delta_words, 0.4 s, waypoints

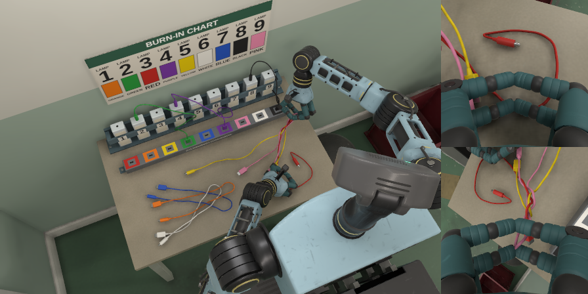R 239 1202 646, -6 88 -48, -79 25 56, 0, tips 19 -4 109, 19 6 110, -19 7 110, -19 -5 109. L 211 1313 478, 52 68 51, 69 0 -72, 0, tips 19 5 109, 19 -6 109, -19 -6 107, -19 5 108. Base. Camera 2125, -1 91 41, 100 1 0

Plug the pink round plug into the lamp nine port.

R right 6 up 7 away 10 tipaway 1 ccw 2 tipleft 1t500507495i500489491m500489491r500509492 L down 3 near 2 tipaway 0t500495497i500508495m500507496r500493496
